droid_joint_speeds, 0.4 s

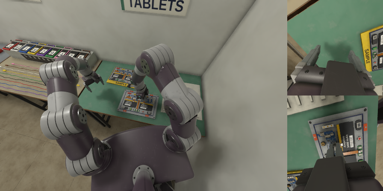R joints -21 25 27 102 -15 36 150, 381 -100 51, -9 -20 -98, -90 44 -1, 9. L joints 6 37 25 67 0 50 23, 546 243 87, 1 0 -100, 50 -87 1, 94. Torso joints 682. Base. Camera 10 -13 723, 51 -11 -85, -21 -98 0

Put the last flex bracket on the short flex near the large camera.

[-0.01, 0.04, 0.01, -0.03, 0.00, -0.02, 0.02, 0.94, 0.00, 0.00, 0.00, 0.00, 0.00, 0.00, 0.00, 0.00, 0.000, 0.000, 0.000, 0.000]
